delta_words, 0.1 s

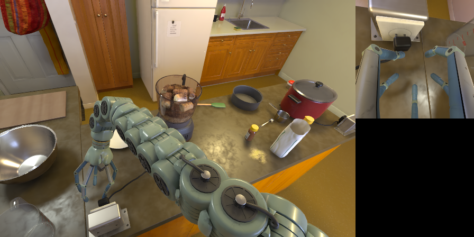R -259 711 284, -14 86 -50, -85 15 50, 84, tips 0 -48 191, 46 -15 191, 28 39 191, -28 39 191, -46 -15 191. Camera 755, 7 70 71, 100 -10 0

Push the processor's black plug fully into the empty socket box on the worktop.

R right 1 down 2 near 1 tipaway 0 close 1t500500500i500500500m500500500r500500500l500500500
